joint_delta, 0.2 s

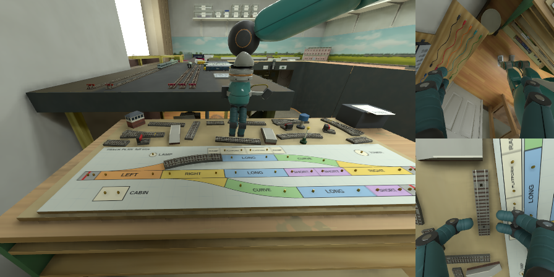R joints 68 86 -76 104 90 -67 -96, 414 -401 45, -2 1 -100, -64 77 1, 36, tips 0 -27 129, 12 26 131, -12 26 131. L joints 99 116 -60 127 122 -102 124, 272 377 342, 0 0 -100, -9 -100 0, 126, tips 0 75 145, 12 -74 147, -12 -74 147. Torso joints 473. Base. Head -43 30. Camera 174 -62 253, 64 -59 -49, -68 -73 0

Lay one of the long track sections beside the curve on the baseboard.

R509486476483505513494499t500500500i500500500m500500500 L499499499500499501500500 B500500500 E501500
